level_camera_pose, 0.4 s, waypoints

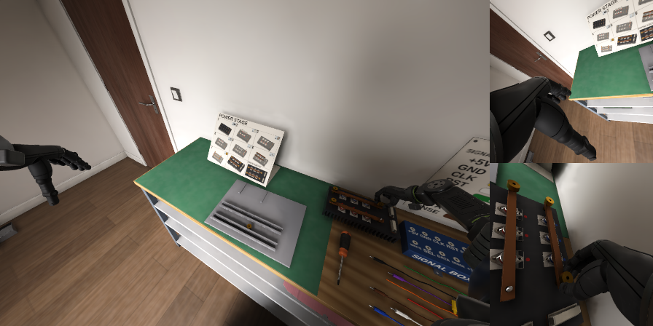R 580 583 415, 0 100 0, -33 0 94, 13, tips 12 26 105, 20 52 105, 6 51 105, -9 34 52, -17 33 47. L -377 260 242, 0 100 0, 13 0 -99, 81, tips 13 10 103, 18 -89 104, 3 -90 105, -11 -90 102, -24 -88 86. Base. Camera 664, 0 65 76, 100 0 0
R645646354500600500467500594013t500500500i500500500m500500500r500500500l500500500 L406565310500600500513500401081t500500500i500500500m500500500r500500500l500500500 B500500500

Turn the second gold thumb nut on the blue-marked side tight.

R645646354499600500530500595000t501515496i499495498m500495498r500500497l500500497
